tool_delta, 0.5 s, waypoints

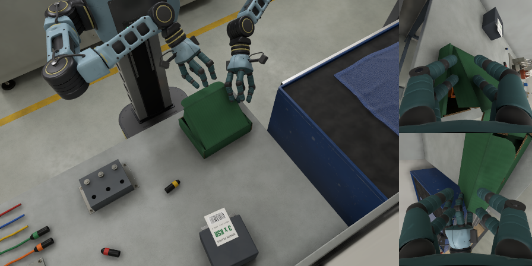R -21 760 640, 52 72 -45, -55 69 47, 34, tips 19 -25 131, 19 25 131, -19 25 131, -19 -25 131. L 92 831 622, -2 50 -86, -55 -73 -41, 24, tips 19 20 131, 19 -20 131, -19 -20 131, -19 20 131. Base. Camera 935, -4 86 51, 100 5 0

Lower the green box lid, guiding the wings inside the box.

R503512509500497497501t500500500i500500500m500500500r500500500 L500499500500500500500i500500500m500500501r500493498 B500500500
